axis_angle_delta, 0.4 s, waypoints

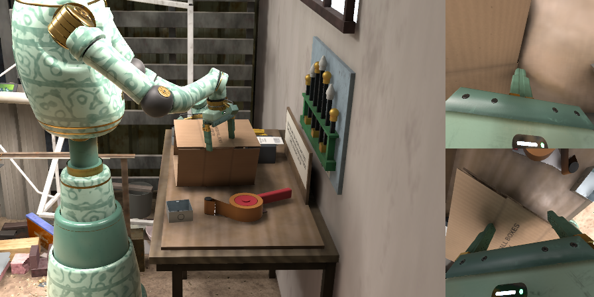R 471 -109 999, 10 1 -99, -70 -71 -7, 110. L 430 196 827, 1 -51 -86, -2 86 -51, 0. Base. Camera 269 -1847 1693, 11 92 -38, 99 -11 2

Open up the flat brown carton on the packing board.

right position: -0.2 2.8 0.2; rotation: 0.00 1.00 0.02 4.0
left position: 0.1 -3.3 0.2; rotation: -1.00 -0.04 0.00 8.6
base: 0.0 0.0 0.0
